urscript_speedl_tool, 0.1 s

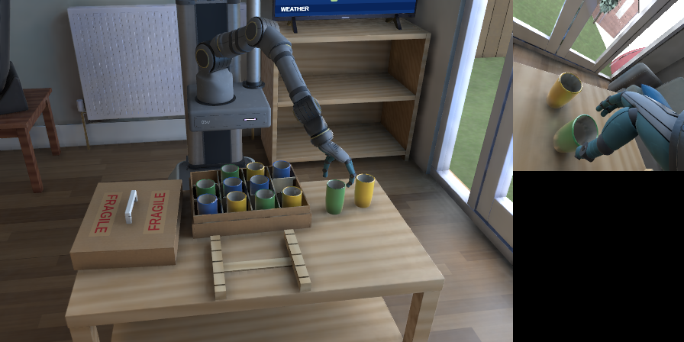R 233 692 1175, 0 100 0, 81 0 -59, 65, tips 13 0 105, 18 78 105, 3 78 106. Base. Camera 1256, 0 49 87, 100 0 0

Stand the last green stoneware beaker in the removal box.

speedl(in_tool([0.002, 0.002, 0.093, 0.00, 0.00, 0.00]), a=5)
rq_move(50)
set_thumb([0.000, 0.000, 0.000])
set_index([0.000, 0.000, 0.000])
set_middle([0.000, -0.019, 0.001])
set_base([0.000, 0.000, 0.00])
